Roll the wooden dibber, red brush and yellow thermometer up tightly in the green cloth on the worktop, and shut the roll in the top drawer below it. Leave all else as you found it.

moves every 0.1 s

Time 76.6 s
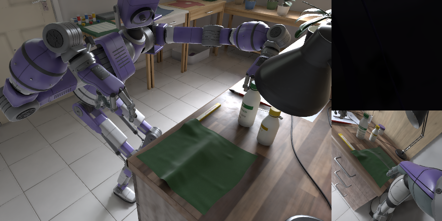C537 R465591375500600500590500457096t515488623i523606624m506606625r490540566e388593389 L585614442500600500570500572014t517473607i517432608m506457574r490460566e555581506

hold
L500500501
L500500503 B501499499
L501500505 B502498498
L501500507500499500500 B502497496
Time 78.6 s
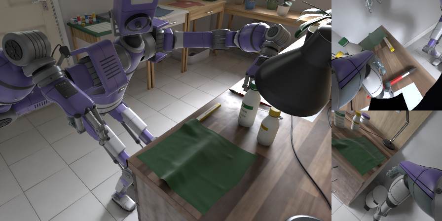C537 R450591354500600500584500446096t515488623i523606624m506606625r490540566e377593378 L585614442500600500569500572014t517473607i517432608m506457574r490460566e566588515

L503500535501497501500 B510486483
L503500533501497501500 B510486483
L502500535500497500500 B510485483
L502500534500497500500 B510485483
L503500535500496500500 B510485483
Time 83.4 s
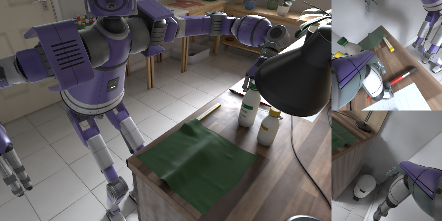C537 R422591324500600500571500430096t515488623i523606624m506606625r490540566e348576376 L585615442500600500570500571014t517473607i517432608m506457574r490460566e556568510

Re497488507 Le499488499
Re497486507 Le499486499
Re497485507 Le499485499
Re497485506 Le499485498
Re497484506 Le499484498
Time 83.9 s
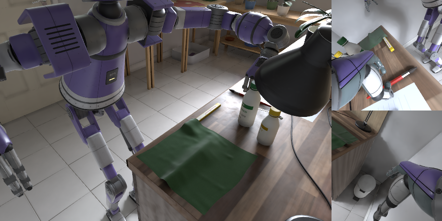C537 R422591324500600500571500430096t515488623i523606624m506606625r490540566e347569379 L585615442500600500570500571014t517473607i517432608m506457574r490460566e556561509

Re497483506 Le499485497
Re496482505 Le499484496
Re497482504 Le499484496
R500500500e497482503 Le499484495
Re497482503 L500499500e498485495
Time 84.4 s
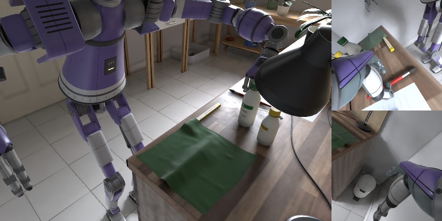C537 R422591324500600500571500429096t515488623i523606624m506606625r490540566e345560382 L585615441500600500570500571014t517473607i517432608m506457574r490460566e555553507

R500499500e497484502 Le498487495
Re498488501 Le498490496
Re498491500 Le499492497
Re499493500 L500498500e499494498
R500499500 Le499496498
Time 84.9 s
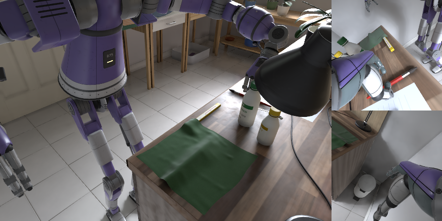C537 R422591324500600501571500429096t515488623i523606624m506606625r490540566e343554382 L585615441500600500570500571014t517473607i517432608m506457574r490460566e555548505

hold
hold
hold
R500498500 L500498500
hold
hold
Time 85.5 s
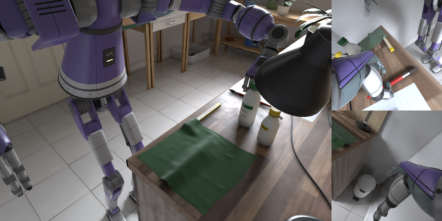C537 R422591324500600500571500430096t515488623i523606624m506606625r490540566e343553382 L585615442500600500570500571014t517473607i517432608m506457574r490460566e554547505

L500500500
L500502500
L500504500
L501505500
L501505500
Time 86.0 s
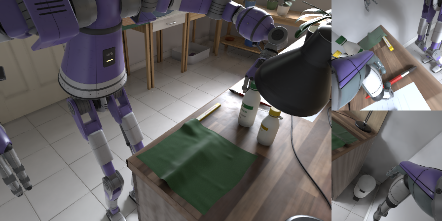C537 R422591324500600500571500430096t515488623i523606624m506606625r490540566e343553382 L585616442500600500570500571014t517473607i517432608m506457574r490460566e554548504

L500505500
L500505500
L500505500
L500505500
L500505500
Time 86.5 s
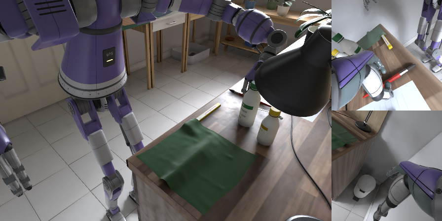C537 R422591324500600500571500430096t515488623i523606624m506606625r490540566e343553382 L585619442500600500570500571014t517473607i517432608m506457574r490460566e554549504

L500505500
L500506500
L500506500
L500505500
L500505500
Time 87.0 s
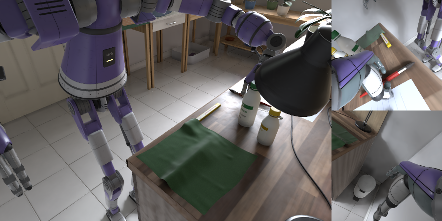C537 R422591324500600500571500430096t515488623i523606624m506606625r490540566e343553382 L585622442500600500570500571014t517473607i517432608m506457574r490460566e554550503

L500505500
L500505500
L501505500
L501506500
L500506500
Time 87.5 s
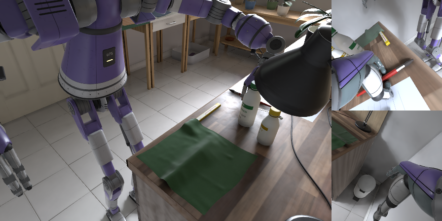C537 R422591324500600500571500430096t515488623i523606624m506606625r490540566e343553382 L585625442500600500570500571014t517473607i517432607m506457574r490460566e554552502

L499506500
L500500500
Lt501501500
hold
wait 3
Lt500496500i500503500
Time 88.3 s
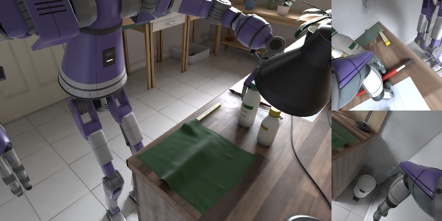C537 R422591324500600500571500430096t515488623i523606624m506606625r490540566e343553382 L585625442500600500570500571015t518474606i517432607m506457574r490460566e554552502

Lt500495500i500505500
L500500501
Li501504500
Lt500498500i501504500
Li501504500
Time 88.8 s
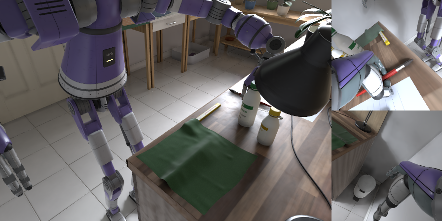C537 R422591324500600500571500430096t515488623i523606624m506606625r490540566e343553382 L585625442500600500570500571006t518469606i518439607m506457574r490460566e554552502

Lt500497500i500504500
Lt500497500i500504500
Lt500497500i500504500
Lt500500499i500501499
L500501500t500498498i500503498m500500498r500500498
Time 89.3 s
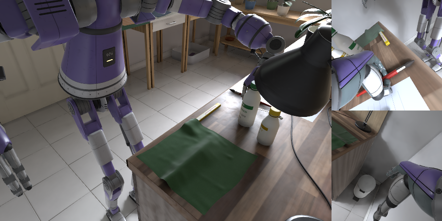C537 R422591324500600500571500429096t515488623i523606624m506606625r490540566e343553382 L585625442500600500570500571002t517466607i518442608m506457574r490460566e554552502

Lt501496497i501505497m500500497r500500497
Lt501495498m500500497r500500497
L500501500t501494498i501505498m500500497r500500497
Li501505498m500500497r500500497
L500501500m500500497r500500497
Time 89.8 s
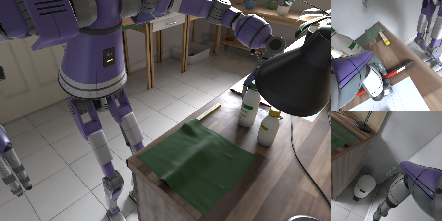C537 R422591324500600500571500429096t515488623i523606624m506606625r490540566e343553382 L585625442500600500570500571001t518466606i519443607m506456570r490459561e554552502

Lm500500497r500499497
hold
L500502500m500500497r500499497
hold
Li501505498m500500497r500499498
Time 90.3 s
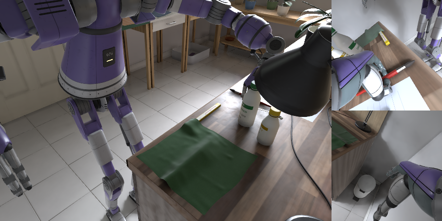C537 R421591324500600500571500430096t515488623i523606624m506606625r490540566e343553382 L585625442500600500570500571001t518466606i519443607m506456565r490458557e554552502

hold
hold
Lm500499499
Re503512501
Re507523501
Re510529501
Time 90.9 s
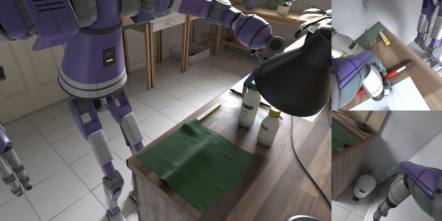C537 R422591324500600500571500429096t515488623i523606624m506606625r490540566e345558383 L585625442500600500570500571001t518465606i519443607m506455563r490457556e554552502

R500500500e511529501
Re513529501
Re514528500
Re515527500
Rt500501500i500497501m500499500e518528499
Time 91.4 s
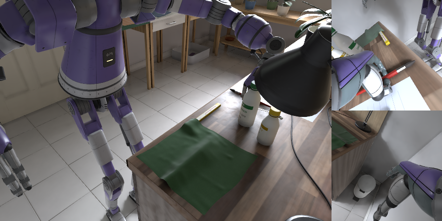C537 R421591324500600500571500430096t515488623i523606624m506606625r490540566e351573383 L585625442500600500570500571001t518465606i519443607m506455563r490457556e554552502

R513502501t500506501i500490501m500493500e516518492 L500499501
R530505502t500512501i500486501m500488500 L500495501
R541506503499500500500t500514501i501488500m500488500 L500491500
R544507503t500512500i501489500m500488500 L500490499
R545507503t500511500i500489500m500488500 L498486500500497500500
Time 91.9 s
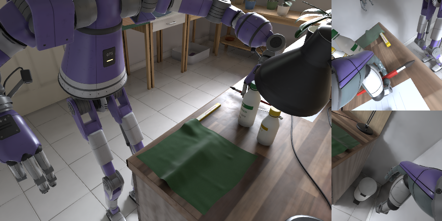C537 R436593324500600500571500430072t515503624i524588626m506592625r490540566e358575373 L585622442500600500570500571001t518465606i519443607m506455563r490457556e554551503

R545506503499499499500t500513500i500489500m500488500 L495481501500492500500
R544506503499499498500t500513500i500489500m500488500 L492477501499487500500
R543507503t500511500i500488500m500488500e524491468 L490477500499484500500
R543507503t500509500i500487500m500488500e531501471 L489479499500482500500
R545507504499500498500t500509500i500492500m500488500 L489484497500481501500
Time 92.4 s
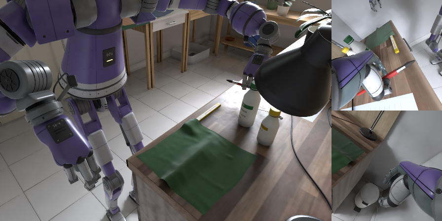C537 R459597326501600499572499430035t515521624i524569626m506572625r490540566e369569355 L581612442501600500552499585001t518465606i519443607m506455563r490457556e550544514

R545508505t500510500i500494500m500495500 L490489496500481501500
R544508507498500497500t500504500i500496500m500495500 L491492496500481500500
R544507508t500504500m500497500 L491493495499481500500
R544507509498500497500t500505499i499496499m500496499 L490494495499481500500
R543507510497500497500t500501500i500500499m500499500 L490495495500481500500
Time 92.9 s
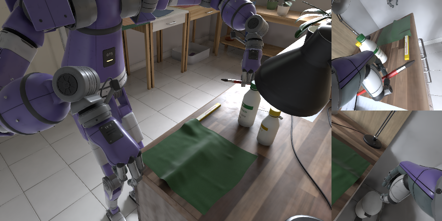C537 R482601329504600496571494430017t515530624i524562626m506563625r490540566e392581350 L576607439500600500520500598001t518465606i519443607m506455563r490457556e546539522

R542507512497499497500t500501500i500501500 L490496495500482500500
R541507513496499496500 L491496494499482500500
R540508514496500496500 L491496494499481500500
R541508516496500495500 L490496494500481500500
R540507516496500495500 L490496494500482500500
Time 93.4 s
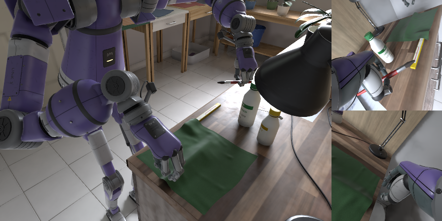C537 R504604336510599490571486431017t515531624i524563626m506563626r490540566e412590354 L571605437501600500487500599001t518465606i519443607m506455563r490457556e543537527

R540508517495500495500 L491496494500481500500
R540508518495500495500 L491496494500481501500
R539508519495500494500 L491496494500481501500
R539508518495500494500 L490496494499481500500
R536511515496500495500 L490496494500481500500
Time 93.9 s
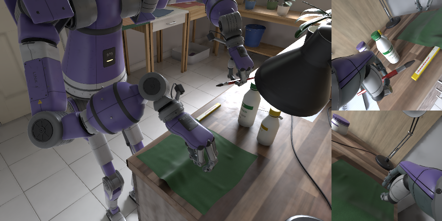C537 R525608344519596481569473433017t515531624i524563626m506563626r490540566e428595361 L566603434500600500455500589001t518465606i519443607m506455563r490457556e542536527

R531514512496500496500e520503512 L491496494500481500500
R526518508497500496500 L491496493500480500500
R520520503497500497500 L491496494500481500500
R512516501 L493497496500486500500
R504507500 L497498498
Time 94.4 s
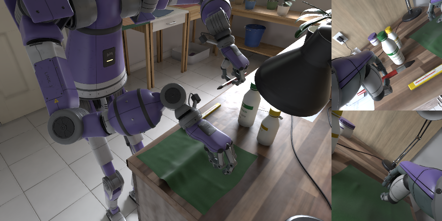C537 R538616347524594476568467435017t515531624i524563626m506563626r490540566e436597367 L561601431500600500429500570001t518465606i519443607m506455563r490457556e545539523

R501502500500500499500
hold
R500500500 L500500500500500500500
hold
hold
R499502500
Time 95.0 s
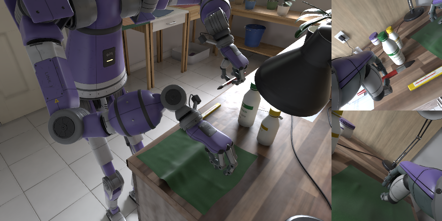C537 R538617348524594476568466435017t515531624i524563626m506563626r490540566e436597367 L561601431500600500428500570001t518465606i519443607m506455563r490457556e546539523

R499504500
R500505500
R500505500
R500506500
R500506500
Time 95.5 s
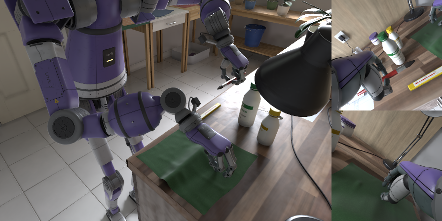C537 R538619348525594476567466435016t515532624i524563626m506563626r490540566e435598368 L561600431500600500428500570001t518465606i519443607m506455563r490457556e546539523

R500500500
hold
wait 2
Rt500499500
hold
hold
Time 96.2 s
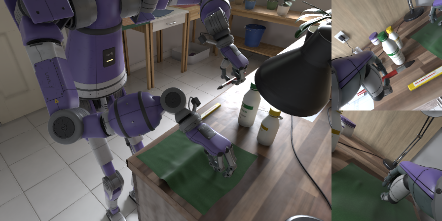C537 R538619348524594476568466435016t515532624i524563626m506563626r490540566e435598368 L561601431500600500428500570001t518465606i519443607m506455563r490457556e546539523

R505500495
R511500489
R518500483
R523500479
R526500476
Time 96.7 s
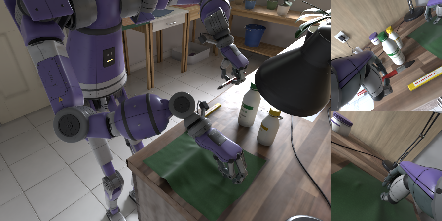C537 R545619341524594476568466434016t515531624i524563626m506563626r490540566e441595367 L561600431500600500428500570001t518465606i519443607m506455563r490457556e545539523

R526500477
R526500476
R526500476
R527500476
R526500477e527477498
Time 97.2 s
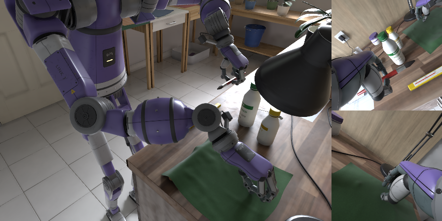C537 R558619329524594476568466434016t515531624i524563626m506563626r490540566e455586366 L561601431500600500428500570001t518465606i519443607m506455563r490457556e546539523

R523500480
R518499483
R512492490
R505482496
R497473502
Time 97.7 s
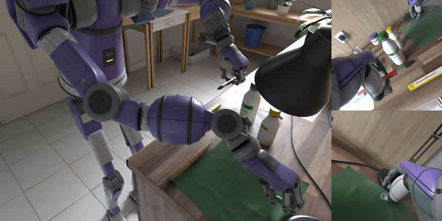C537 R566615322524594476568466435017t515531624i524563626m506563626r490540566e464577365 L561601431500600500428500570001t518465606i519443607m506455563r490457556e546539523

R489470508501500501500
R478477520503500503500
R468486529505500505500e476515492
R462496535506500507500e474517494
R460499537507500507500
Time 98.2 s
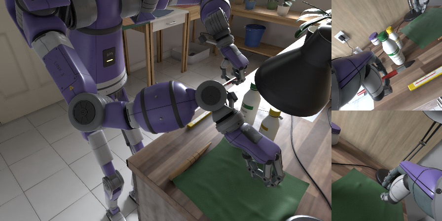C537 R554605333519596482569474433017t515531624i524563626m506563626r490540566e454583361 L561600431500600500428500570001t518465606i519443607m506455563r490457556e545539523

R460502537507500508500
R460502538507500508500
R459503538507500508500
R458502538507500508500e482512503
R458502537507500508500
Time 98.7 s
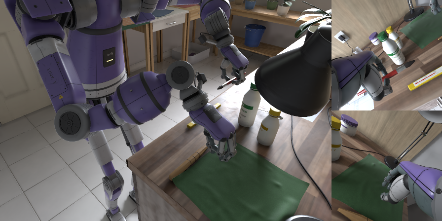C537 R533606353507599493571490431017t515531624i524563626m506563626r490540566e443591363 L561601431500600500428500570001t518465606i519443607m506455563r490457556e545539523

R462502535507500508500
R476502523505500505500
R491501509
hold
hold
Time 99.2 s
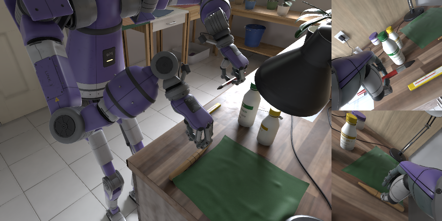C537 R522607363501600500572499431017t515531624i524563626m506563626r490540566e439595365 L561601431500600500428500570001t518465606i519443607m506455563r490457556e545539523

R499511496501500501500t500497500i500503500m500503500
R498521493t500491500i500509500m500508500
R498524493500500501500m500508500
R499521496500500501500
R500518498
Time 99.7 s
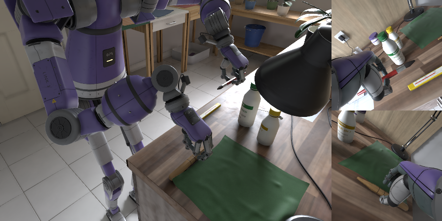C537 R521615360499600500572501431033t515523624i524571626m506571626r490540566e435597366 L561601431500600500428500570001t518465606i519443607m506455563r490457556e546539523

R500516499
R500510500
hold
hold
R500499500500500499500t500503500i500497500m500497500
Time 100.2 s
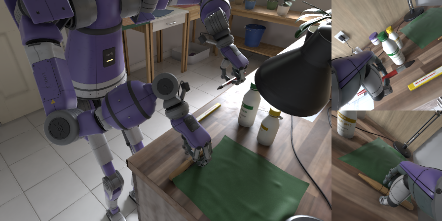C537 R521620360499600501572501431034t515522624i524571626m506571626r490540566e434598367 L561601431500600500428500570001t518465606i519443607m506455563r490457556e545539523

R501499499499500499500t500505500i500494500m500494500
hold
R502499499t500504500i500494500m500494500
R502500498t500503500i500494500m500494500
R502500498t500503501i500494500m500494500
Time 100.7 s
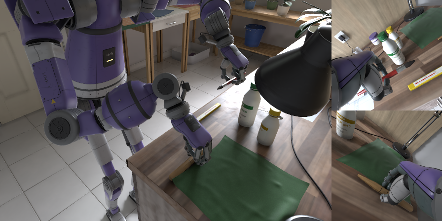C537 R522620359500600500572500431018t515528624i524562626m506562626r490540566e434597366 L561601431500600500428500570001t518465606i519443607m506455563r490457556e545539523

R502500498t500504501i500494500m500494500
Rt500505500i500494500m500494500
R501500499t500503499i500498499m500499499
Rt501511497i499496498m500496498r500500499
Rt502520494i498492497m500493496r500500497
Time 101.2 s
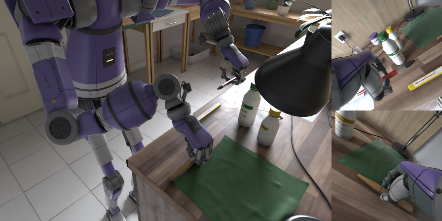C537 R523620359500600500572500431013t515530625i524559626m506559626r490540565e434597366 L561601431500600500428500570001t518465606i519443607m506455563r490457556e545539523

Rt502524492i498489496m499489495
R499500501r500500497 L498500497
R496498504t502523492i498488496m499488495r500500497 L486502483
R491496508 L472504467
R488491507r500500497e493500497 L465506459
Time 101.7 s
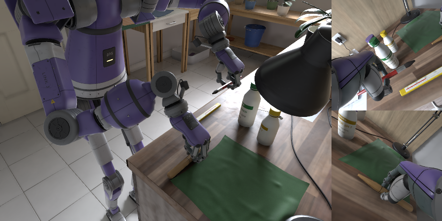C537 R520618361500600500572500431012t515531625i524558626m506558626r490540561e433598367 L554602422500600500428500570001t518465606i519443607m506455563r490457556e549544516

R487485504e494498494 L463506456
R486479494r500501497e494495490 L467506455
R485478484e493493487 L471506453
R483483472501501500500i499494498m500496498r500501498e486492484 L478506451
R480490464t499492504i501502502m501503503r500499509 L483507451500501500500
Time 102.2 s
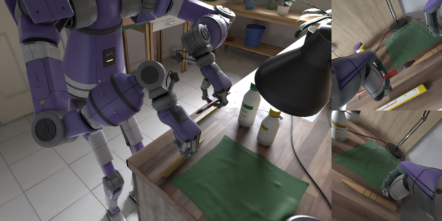C537 R512609354500600500571500430000t516544621i523552624m506550623r490541557e429595361 L539605398500600500428500570001t518465606i519443607m506455563r490457556e556559486

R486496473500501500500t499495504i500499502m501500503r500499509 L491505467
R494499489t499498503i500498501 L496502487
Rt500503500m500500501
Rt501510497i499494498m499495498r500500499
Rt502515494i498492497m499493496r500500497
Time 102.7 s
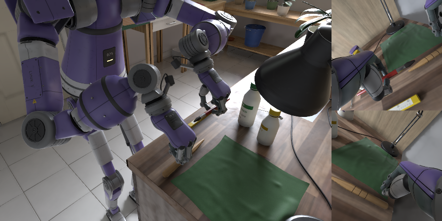C537 R510609349500600500571500430000t515542624i524550626m506550625r490540565e424594359 L537606392500600500429500570001t518465606i519443607m506455563r490457556e556562477

Rt502519492i497491496m499491495
Rt501510496i499495498m500495497r500500497
Rt500502499i500498499m500499499r500500497
R496499496t500501500i500499500m500500499 L500501494
R483498483500501500500t500495500i501506501m500507501r500500501 L501504474
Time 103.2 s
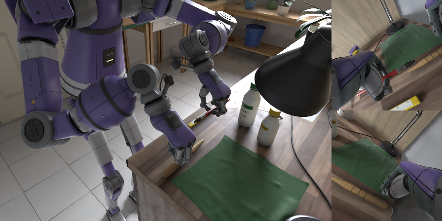C537 R508608348500600500571500430000t515542624i524551626m506551625r490540561e424594358 L537606391500600500429500570001t518465606i519443607m506455563r490457556e555562476

R470497470t500485500i501514501m500516501r500500504 L501507454500501500500
R464497464500502500500t500481500i500519499m500515500r500500505 L501508445
R467497468i500516500m500514500 L502507444500501500500
R481498483t500492500i499510499 L502507446e487500454
L502508446499501499500e485498455
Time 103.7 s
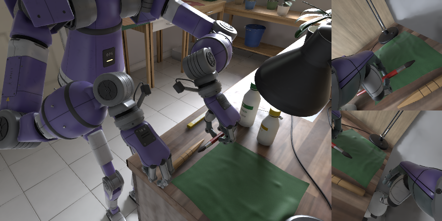C537 R494607334500600500569499428033t515523624i524571626m506571625r490540566e409590354 L538610363499600500430499571001t518465606i519443607m506455563r490457556e550565453

L503509448499501499500
L503512453
R500500499 L505516467499501500500
L506519481
L505513493
